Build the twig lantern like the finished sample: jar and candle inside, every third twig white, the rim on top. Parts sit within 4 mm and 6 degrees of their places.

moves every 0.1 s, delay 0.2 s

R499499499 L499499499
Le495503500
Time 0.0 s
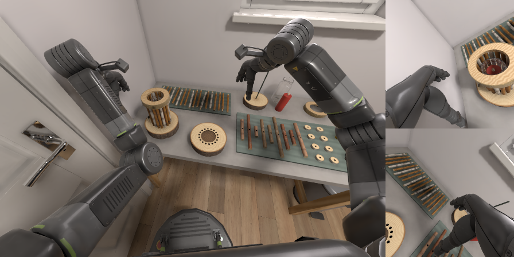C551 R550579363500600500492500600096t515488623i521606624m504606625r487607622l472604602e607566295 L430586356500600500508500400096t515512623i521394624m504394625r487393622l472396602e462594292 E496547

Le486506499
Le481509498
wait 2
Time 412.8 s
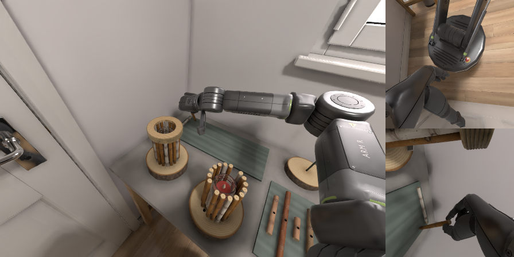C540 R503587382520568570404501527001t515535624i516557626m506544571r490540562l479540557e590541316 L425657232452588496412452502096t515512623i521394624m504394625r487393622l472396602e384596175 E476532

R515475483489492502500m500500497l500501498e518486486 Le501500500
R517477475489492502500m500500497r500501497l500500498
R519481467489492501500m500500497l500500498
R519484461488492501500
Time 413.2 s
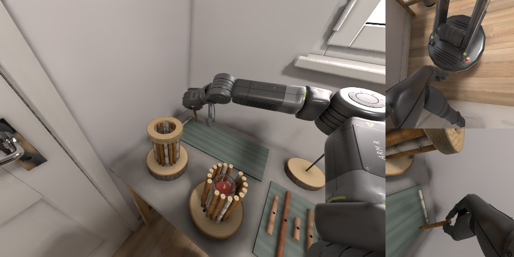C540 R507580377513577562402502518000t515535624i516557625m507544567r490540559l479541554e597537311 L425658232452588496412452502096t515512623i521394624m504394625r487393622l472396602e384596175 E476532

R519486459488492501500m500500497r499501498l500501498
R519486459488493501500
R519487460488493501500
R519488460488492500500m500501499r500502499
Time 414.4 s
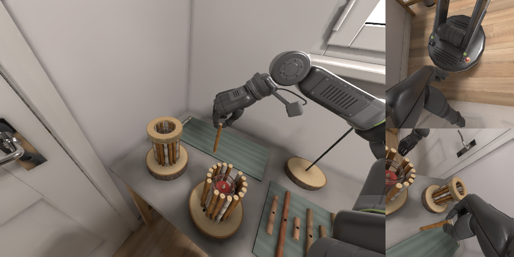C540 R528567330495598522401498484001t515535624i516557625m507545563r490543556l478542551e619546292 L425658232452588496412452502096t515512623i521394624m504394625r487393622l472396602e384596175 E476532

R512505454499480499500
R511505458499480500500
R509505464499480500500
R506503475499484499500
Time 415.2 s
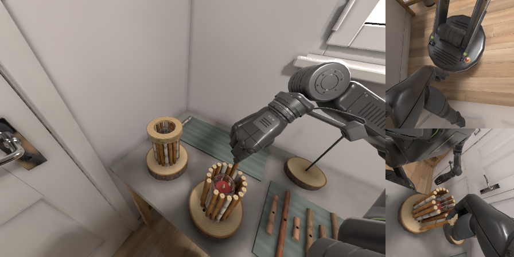C540 R535570303487598515418498444001t515535624i516557625m507545563r490543556l478542551e624551284 L425658232452588496412452502096t515512623i521394624m504394625r487393622l472396602e384596175 E476532

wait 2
R499500501
hold
R499500501
hold
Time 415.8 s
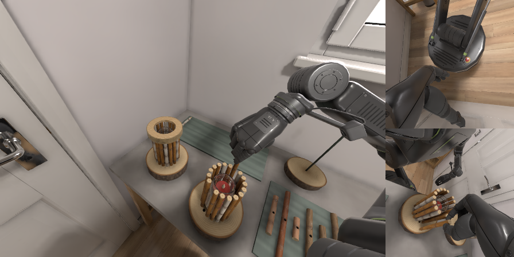C540 R535570303488598515417498444001t515535624i516557625m507545563r490543556l478542551e624551284 L425657232452588496412452502096t515512623i521394624m504394625r487393622l472396602e384596175 E476532

hold
R498500497
R497501493499500501500
R496501491498500501500
R496501491498500501500t502512497
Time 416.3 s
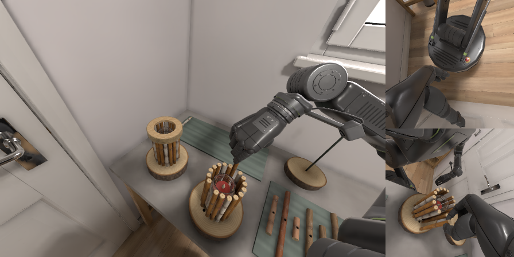C540 R535570303488598514417498444001t515535624i516557625m507545563r490543556l478542551e624551284 L425657232452588496412452502096t515512623i521394624m504394625r487393622l472396602e384596175 E476532

R496501492498500502500
R497501493
R498501495499500501500
hold
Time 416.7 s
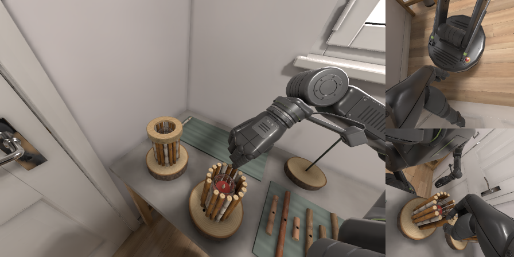C540 R533571299485598512417494444001t515536624i516557625m507545563r490543556l478542551e625551283 L425658232452588496412452502096t515512623i521394624m504394625r487393622l472396602e384596175 E476532

hold
hold
R501499501
R503499501
R502500501
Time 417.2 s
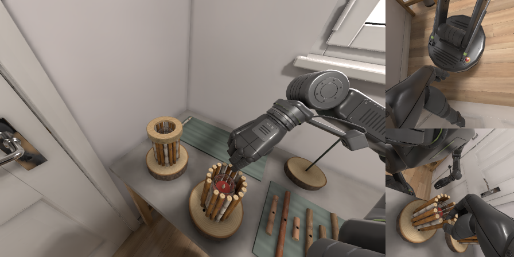C540 R533571298485598511418494444001t516536624i516557625m507545563r490543556l478542551e625552283 L425658232452588496412452502096t515512623i521394624m504394625r487393622l472396602e384596175 E476532

R501501501
R500502501
R500502500
R499503500
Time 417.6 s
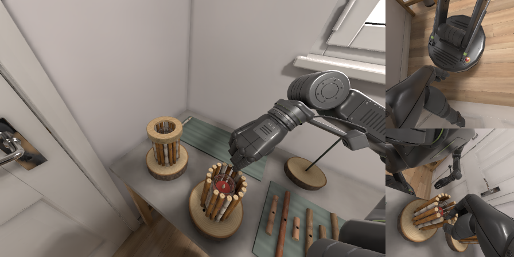C540 R534572299485598511418494444001t516536624i516557625m507545563r490543556l478542551e625552282 L425657232452588496412452502096t515512623i521394624m504394625r487393622l472396602e384596175 E476532

R499503500
hold
hold
R500500500
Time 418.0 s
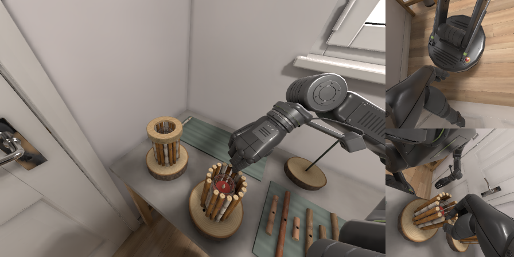C540 R534573298485598511418494444001t516536624i516557625m507545563r490543556l478542551e625552282 L425657232452588496412452502096t515512623i521394624m504394625r487393622l472396602e384596175 E476532

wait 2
R499501500
R499503500
R500504500
R500503500t501509497i501492498
Rt500503499i500497499
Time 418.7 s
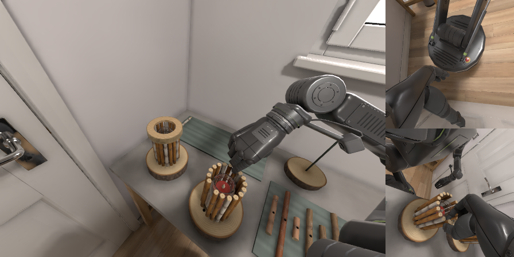C540 R534574298485598511418494444001t516536624i516557625m507545563r490543556l478542551e625553282 L425658232452588496412452502096t515512623i521394624m504394625r487393622l472396602e384596175 E476532

Rt500499500i500501500
Rt500498500
Rt500498500i500502500
Rt500498500i500502500
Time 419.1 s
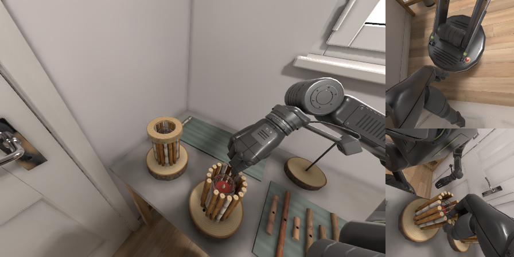C540 R534575298485598511417494444003t515534624i516559626m507545563r490543556l478542551e626553281 L425657232452588496412452502096t515512623i521394624m504394625r487393622l472396602e384596175 E476532

Rt500498500
Ri500502500m500500502r500499502l500499501
Rm500498506r500496503l500499504
Rm500499504r500499505l500499503
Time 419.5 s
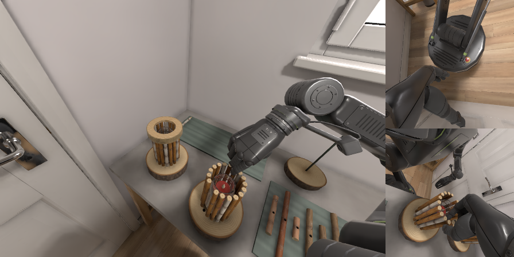C540 R534575298485598511418494444006t515532625i516561626m507545563r490543556l478542551e626553281 L425657232452588496412452502096t515512623i521394624m504394625r487393622l472396602e384596175 E476532

R499498500i499500500m500499507r500499503l501499505
R499490500r500501505l500500503
R499482502500501500500m499500505r500499505l500500503
R495479509498504500500m499500503r500499505l500500502
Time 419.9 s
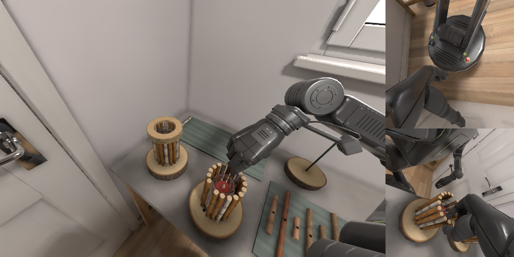C540 R534574298485598511418494444006t515532624i516562626m507544569r490541560l478540556e625552282 L425657232452588496412452502096t515512623i521394624m504394625r487393622l472396602e384596175 E476532

R490483518496507499500
R483491531493511499500m500500502
R476498543492515499500l501500501
R473503550492517499500
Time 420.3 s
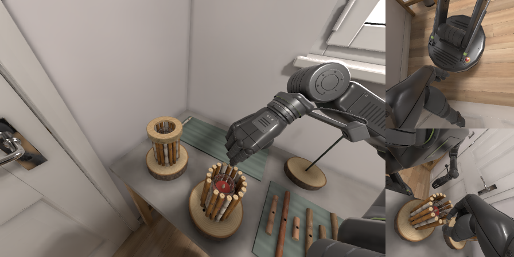C540 R531567303486599509414493450006t515532624i515562626m506543573r490540566l478540558e622549288 L425657232452588496412452502096t515512623i521394624m504394625r487393622l472396602e384596175 E476532

R472507551492517499500l500499501e476488528
R473511550491517499500l500499501e477489527
R474515549491517499500e476491526
R475521548492517499500e475495524
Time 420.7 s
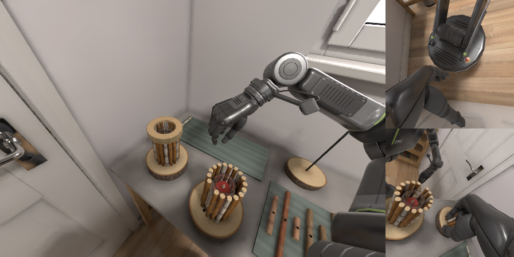C540 R522569319489599500406489468006t515532624i515562626m506543574r490540566l479540559e615546297 L425658232452588496412452502096t515512623i521394624m504394625r487393622l472396602e384596175 E476532

R475524547492517499500e474497523
R475525546492517499500
R476526546492518499500
R476526546492518499500
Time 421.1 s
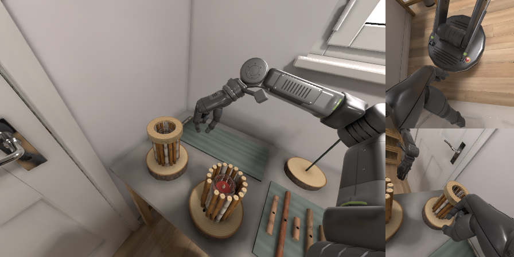C540 R511577340489599488401489495006t515532624i515562626m506543574r490540566l479539560e602543309 L425658232452588496412452502096t515512623i521394624m504394625r487393622l472396602e384596175 E476532

R477526546492517499500e467503521
R476527546492517499500
R477526545492517499500
R476526545492518499500
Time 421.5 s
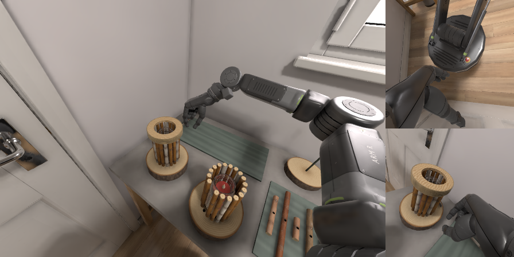C540 R501588358487597479402491520006t515532624i515562626m506543574r490540566l479539560e588544317 L425657232452588496412452502096t515512623i521394624m504394625r487393622l472396602e384596175 E476532

R477526544492517499500
R478528542493517499500e452512515
R481531538493515499500
R488529525496510499500
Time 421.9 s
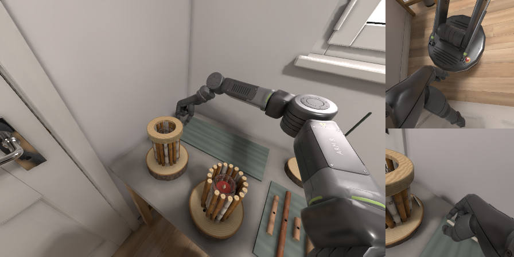C540 R492598376483594470410497543006t515532624i515562626m506543574r490540566l479539560e571549324 L425657232452588496412452502096t515512623i521394624m504394625r487393622l472396602e384596175 E476532

R494527512
R499515504
hold
hold
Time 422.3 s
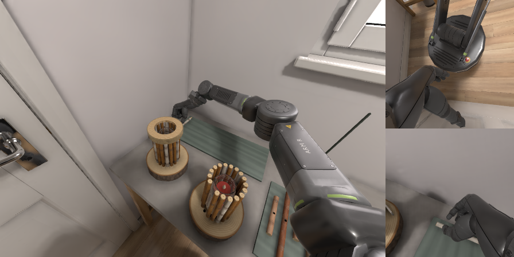C540 R487609384481592467415501553006t515532624i515562626m506544574r490540566l479539560e561555326 L425658232452588496412452502096t515512623i521394624m504394625r487393622l472396602e385596174 E476532

hold
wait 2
R501499499
hold
R502498499
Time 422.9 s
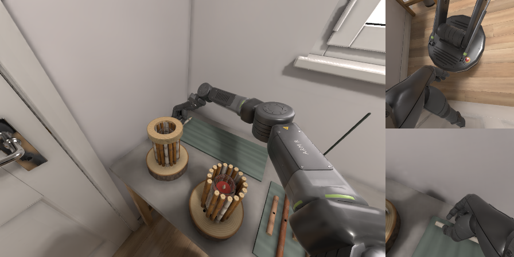C540 R487611385480593468415500553006t515532624i515562626m506544574r490540566l479539560e561556326 L425658232452588496412452502096t515512623i521394624m504394625r487393622l472396602e384596175 E476532

R501498499
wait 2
R500506496
R499513493
R499515493
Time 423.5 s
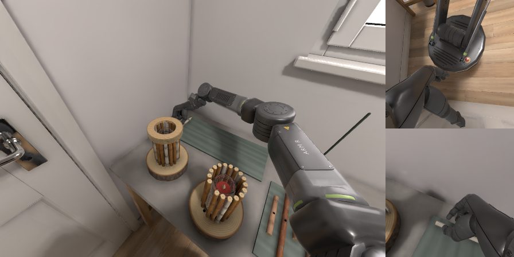C540 R487611385480593468415500553006t515532624i515562626m506543574r490540566l479539560e561556326 L425658232452588496412452502096t515512623i521394624m504394625r487393622l472396602e384596175 E476532

R499509496
R500505498
R500501499
hold
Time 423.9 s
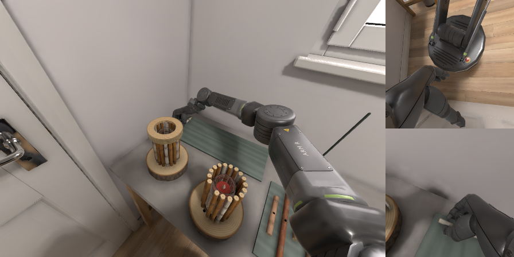C540 R487616383481593468415501553006t515532624i515562626m506544574r490540566l479539560e562558326 L425658232452588496412452502096t515512623i521394624m504394625r487393622l472396602e384596175 E476532

Rt500503500i501496500
Rt500505500i501494500
Rt500505500i501494500
Rt500505500i501494500
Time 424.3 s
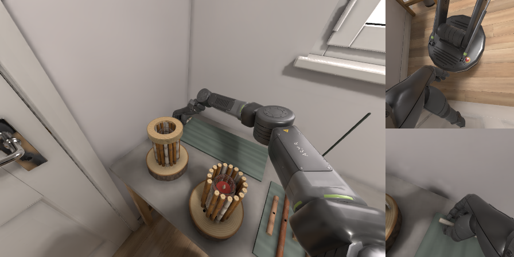C540 R487616383480593468415500553004t515533624i516560626m506544574r490540566l479539560e562559326 L425658232452588496412452502096t515512623i521394624m504394625r487393622l472396602e384596175 E476532

Rt500503499i500496499m500500499
Rt500504498i500495498m500500498r500501498l500500498
R500500498m500500497r500500497
R496500492m500500497l501500497
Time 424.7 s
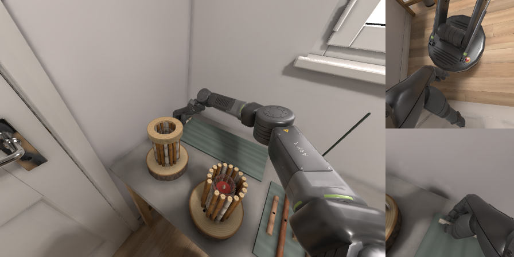C540 R486616383480593468415500553000t515535625i516557627m506544574r490540566l479539560e562558326 L425658232452588496412452502096t515512623i521394624m504394625r487393622l472396602e384596175 E476532

R492500486t500503499i500497499m500500497r500500497l501501498
R490499482
R491499482e508492499
R493500486
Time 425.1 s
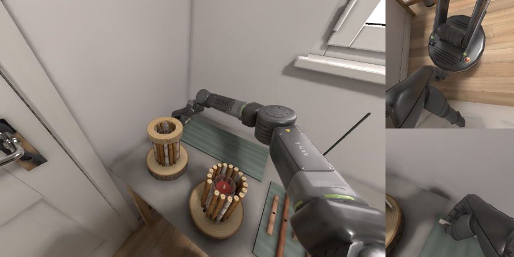C540 R485616380480593468415500553000t515535624i516556626m506544571r490540563l479539557e563558326 L425658232452588496412452502096t515512623i521394624m504394625r487393622l472396602e384596175 E476532

R496500492i500498499
R499500497t500501500i500499500
Rt500499500i500501500
R500499499t500498500i500501500
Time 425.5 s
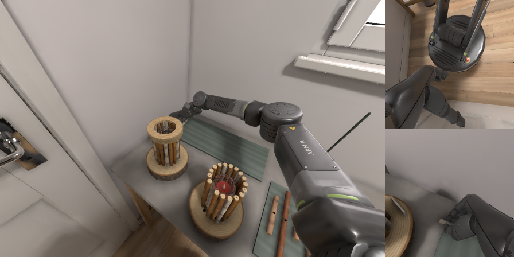C540 R482616375481593468415500553000t515535624i516556626m506544570r490540562l479540556e566555325 L425658232452588496412452502096t515512623i521394624m504394625r487393622l472396602e384596175 E476532

Rt500498500i500502500
Rt500497500i499503500
Rt500497500i499504500
Ri499504500m500500501r500500501
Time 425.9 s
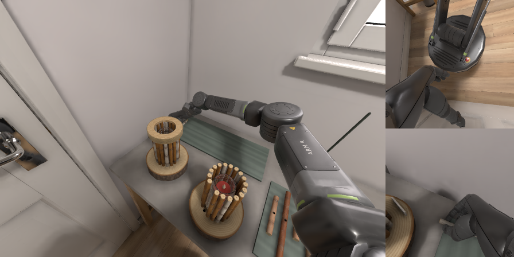C540 R482616375481593468415501553003t515533624i516558626m506544570r490540562l479540556e566555325 L425658232452588496412452502096t515512623i521394624m504394625r487393622l472396602e384596175 E476532

Rt501500500m500500502r500500502l500500502
hold
R500499499t500501500m500500502r500500502
R498499495m500500502r500500502l500500501
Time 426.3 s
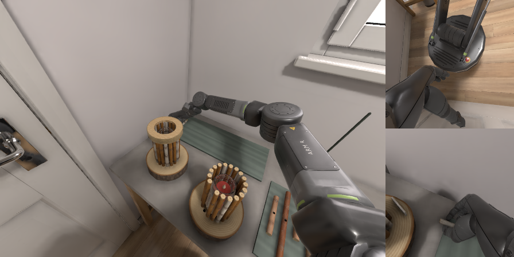C540 R482616375481593468415501553007t515531624i515562626m506544572r490540563l479540558e566555325 L425658232452588496412452502096t515512623i521394624m504394625r487393622l472396602e384596175 E476532

R495499490m500500502l500499501
R496501491
R498503495m500500501r500500501l500499501
R500504499
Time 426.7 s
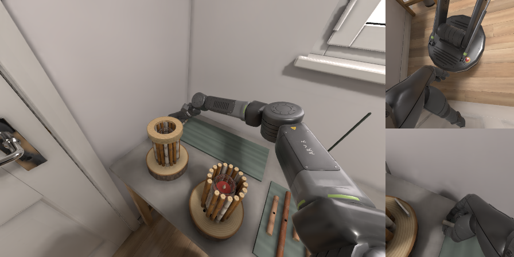C540 R480616373481593468415501553007t515531624i515562626m506544573r490540565l479539559e566555325 L425658232452588496412452502096t515512623i521394624m504394625r487393622l472396602e384596175 E476532

hold
hold
hold
R501499500
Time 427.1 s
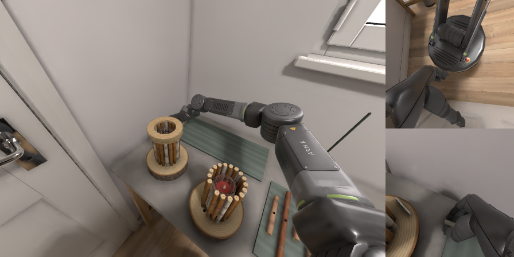C540 R480618372480593468415500553007t515531624i515562626m506544574r490540566l479539560e566556325 L425658232452588496412452502096t515512623i521394624m504394625r487393622l472396602e384596175 E476532

R502499502t500502500i500496500
Rt500505500i501494500
Ri501494500
Rt500504500i501493500
Rt500501500i500496499
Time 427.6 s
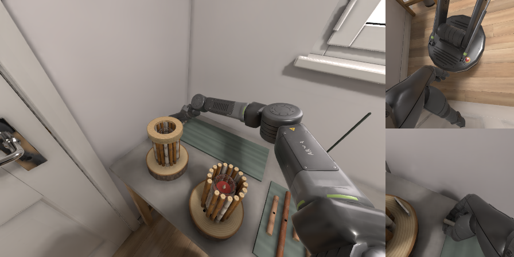C540 R480618373480593468415501553002t515534624i516558626m506544574r490540566l479539560e566556325 L425658232452588496412452502096t515512623i521394624m504394625r487393622l472396602e384596175 E476532

Rt500501499i500497498m500500499r500500499l500501499
R501499499m500500498r500500498
R502497499501499499500l500501498
R504493499502497499500
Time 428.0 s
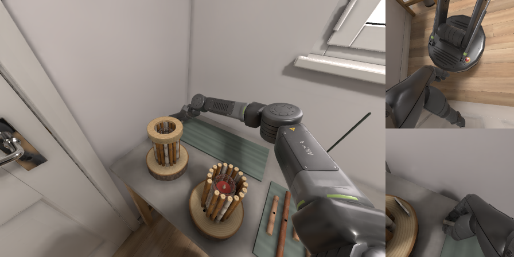C540 R480618373481593468415501553003t515532625i516556626m506544573r490540565l478539559e566556325 L425658232452588496412452502096t515512623i521394624m504394625r487393622l472396602e384596175 E476532

R507487498504495498500
R509483498506494497500
R509481498507494497500
R510481499507494496500
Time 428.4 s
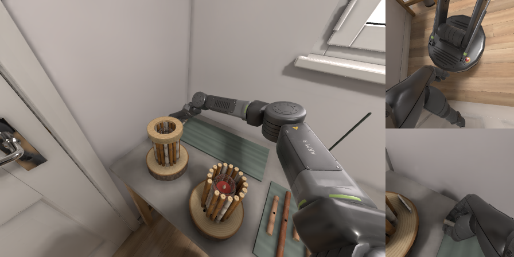C540 R483614373485595472412500548003t515533624i516557625m506544572r490540564l478540558e568553325 L425658232452588496412452502096t515512623i521394624m504394625r487393622l472396602e384596175 E476532

R510481500507493496500e505485498
R510482501507493496500e504485498
R510483502508494497500
R510483502509494497500
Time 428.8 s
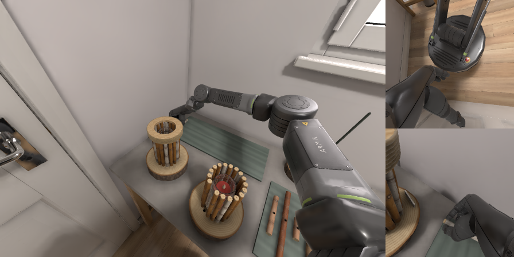C540 R487607373492598480408501540002t515533624i516557625m506544572r490540564l478540558e570548324 L425658232452588496412452502096t515512623i521394624m504394625r487393622l472396602e384596175 E476532

R510484503509494496500m500500499
R509485503509494496500
R509486503510495497500i500499500
R509487503511495497500
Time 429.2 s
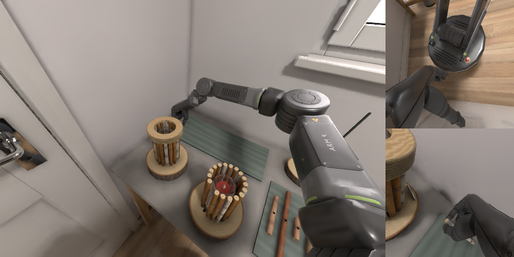C540 R491601375498600492405501532001t515534624i516556625m506544572r490540564l478540558e573544323 L425658232452588496412452502096t515512623i521394624m504394625r487393622l472396602e384596175 E476532

R509487504511495497500
R508488504511495497500
R507488504511496497500
R507489504512496497500t500501501m500500503r500500502l501499502
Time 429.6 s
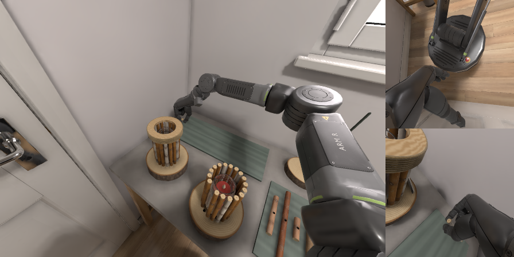C540 R494597377502600505404500526000t515534624i516555625m506544571r490540564l478540558e576541322 L425658232452588496412452502096t515512623i521394624m504394625r487393622l472396602e384596175 E476532

R506490504512496497500t500503501i500497501e508491495
R506491504513496497500t500504501e508491495
R506492504513496497500t500506500i501496500e508492495
R506492503514496497500t500506500
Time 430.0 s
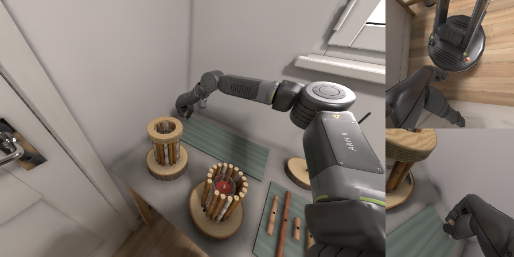C540 R497593380505597524402500520000t515537625i516554626m506544574r491540566l479539559e580537320 L425658232452588496412452502096t515512623i521394624m504394625r487393622l472396602e384596175 E476532

R506493503514497498500t500503499i501496499
R505494503514497498500t500503499m500500498r500500499l500500499
R505495503515497498500
R504494503516497497500r500500498l500501498
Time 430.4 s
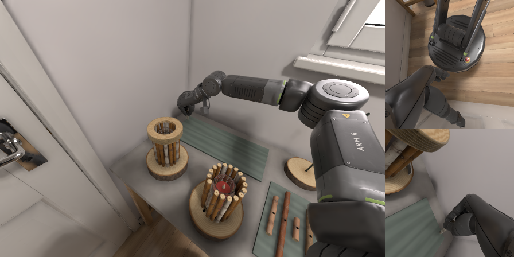C540 R499591383507590543401500516000t515540625i517551626m506544574r491540566l479539559e584536318 L425658232452588496412452502096t515512623i521394624m504394625r487393622l472396602e384596175 E476532

R504495502516498498500m500500499
R503496502516498498500
R503497502516498498500m500500499e508500496
R503498502515498498500
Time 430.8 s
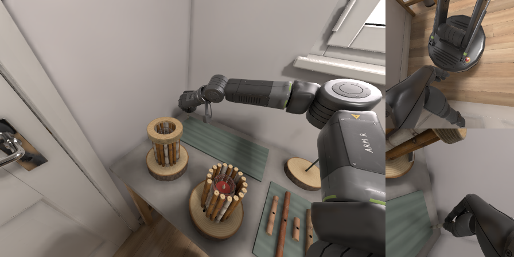C540 R500589385508578562401500512000t515539625i517551626m506544572r491540564l479540558e587535316 L425658232452588496412452502096t515512623i521394624m504394625r487393622l472396602e384596175 E476532

R502498501510498499500
hold
hold
hold
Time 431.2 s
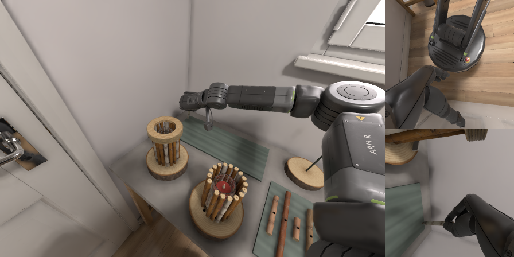C540 R501587386507569572401500510000t515539625i517551626m506544571r491540564l479540557e589536315 L425657232452588496412452502096t515512623i521394624m504394625r487393622l472396602e384596175 E476532

R501500499498500500500
R501501499494500500500
R500501500490500501500
R499501500487500502500
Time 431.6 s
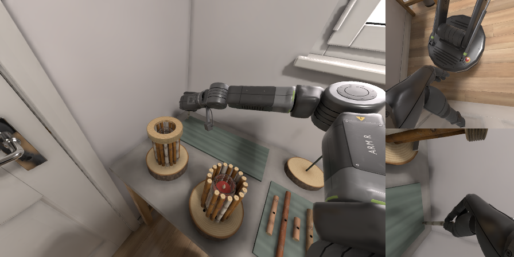C540 R501588386507571570400501510000t515539625i517551626m506544571r491540564l479540557e589535315 L425658232452588496412452502096t515512623i521394624m504394625r487393622l472396602e384596175 E476532

R499503500485500502500
R499504500483501501500
R499503500483500501500
R499502500484500502500
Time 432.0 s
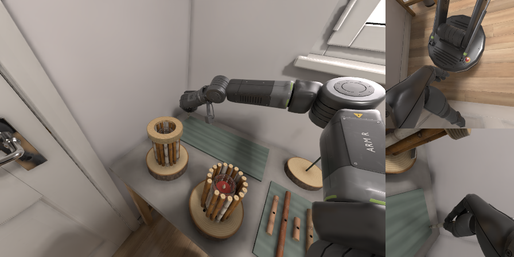C540 R501590386506584554401501510000t515539625i517551626m506544571r491540564l479540557e586534317 L425658232452588496412452502096t515512623i521394624m504394625r487393622l472396602e384596175 E476532

R499502500485500502500e491506505
R499501499488500502500
R499499498493500501500
hold
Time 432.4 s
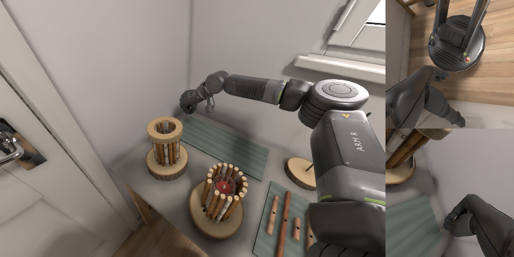C540 R500591385504593536400500510000t515539625i517551626m506544571r491540564l479540557e582536319 L425658232452588496412452502096t515512623i521394624m504394625r487393622l472396602e384596175 E476532

hold
hold
hold
R500501498499500500500
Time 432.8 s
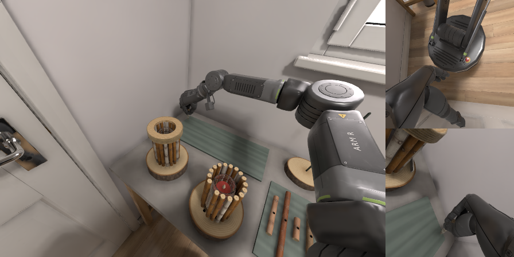C540 R500591385504594534401500510000t515539625i517551626m506544571r491540564l479540557e581537319 L425658232452588496412452502096t515512623i521394624m504394625r487393622l472396602e384596175 E476532

R500504496498500500500
R499507493496500501500
R499509491495500501500
R499512489493500501500
R498515488492500501500
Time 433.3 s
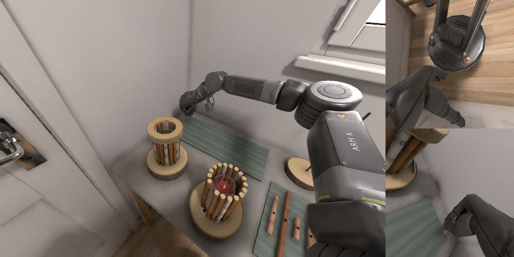C540 R500594383503595530401500510000t515539625i517551626m506544571r491540564l479540557e581538319 L425658232452588496412452502096t515512623i521394624m504394625r487393622l472396602e384596175 E476532

R497518488492500501500
R497519489492500501500e496508503
R497520490491500501500e495508503
R497520491491500501500
